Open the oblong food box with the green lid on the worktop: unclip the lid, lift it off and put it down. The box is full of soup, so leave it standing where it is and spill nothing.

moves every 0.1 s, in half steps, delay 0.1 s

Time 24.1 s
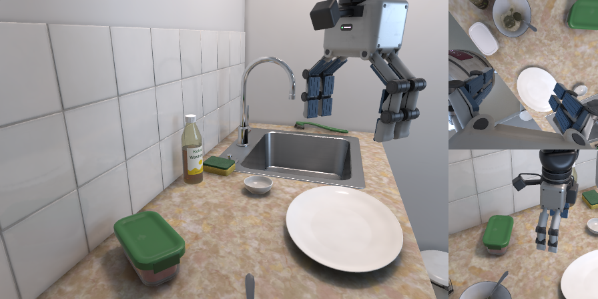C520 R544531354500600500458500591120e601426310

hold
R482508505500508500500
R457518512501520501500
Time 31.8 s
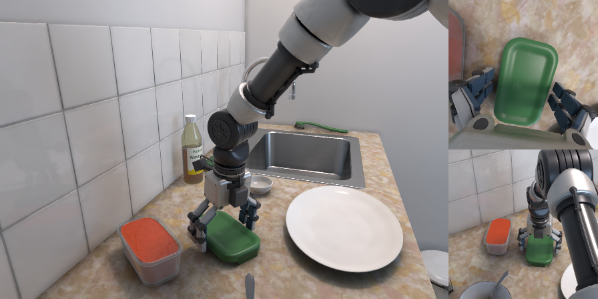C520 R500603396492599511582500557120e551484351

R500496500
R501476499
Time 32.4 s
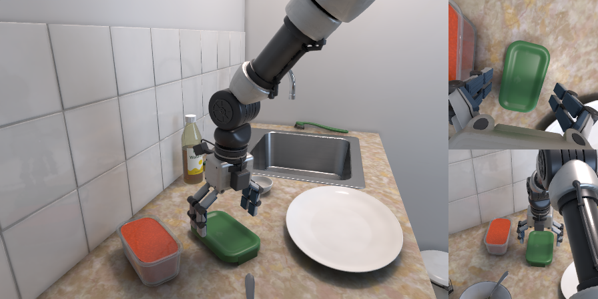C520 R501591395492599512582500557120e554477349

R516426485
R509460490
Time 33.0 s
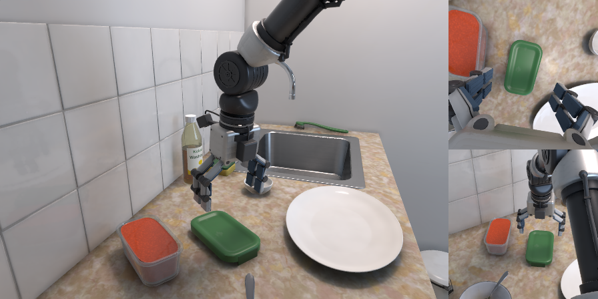C520 R503578393492599511582500557120e559465345

hold
hold
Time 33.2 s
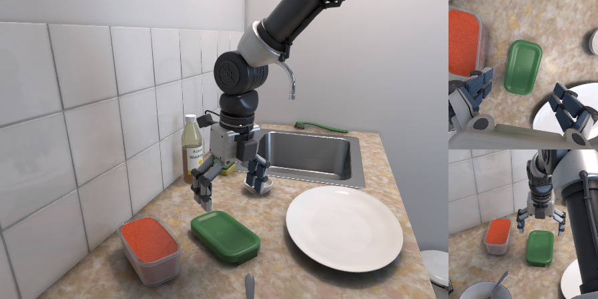C520 R503578393492599511582500557120e559465345

hold
hold
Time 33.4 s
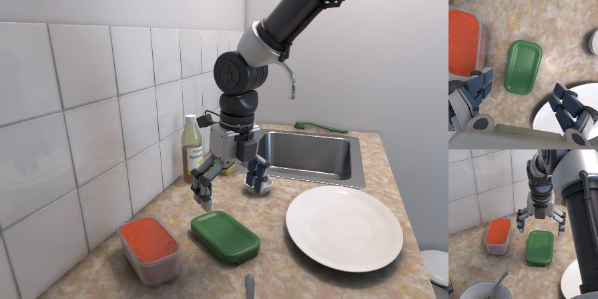C520 R503578393492599511582500557120e559465345

hold
hold
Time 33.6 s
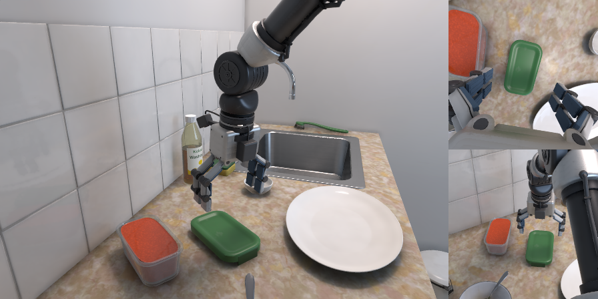C520 R503578393492599511582500557120e559465345

hold
hold
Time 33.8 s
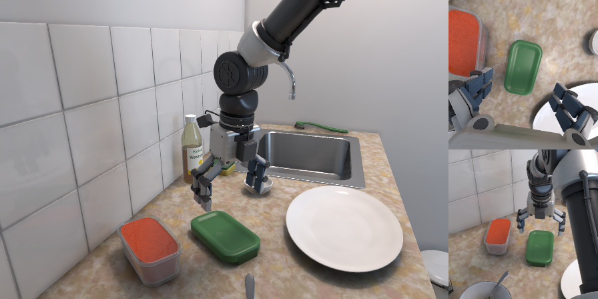C520 R503578393492599511582500557120e559465345

hold
hold
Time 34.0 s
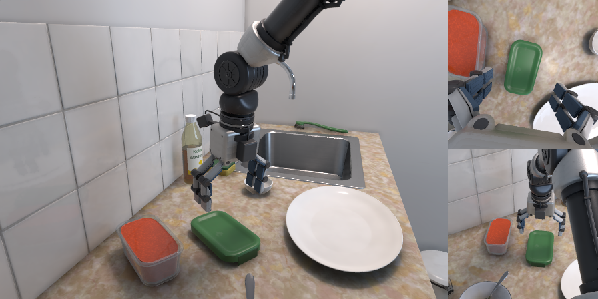C520 R503578393492599511582500557120e559465345

hold
hold
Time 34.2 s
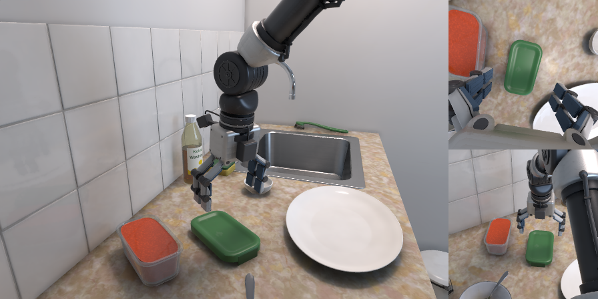C520 R503578393492599511582500557120e559465345

done
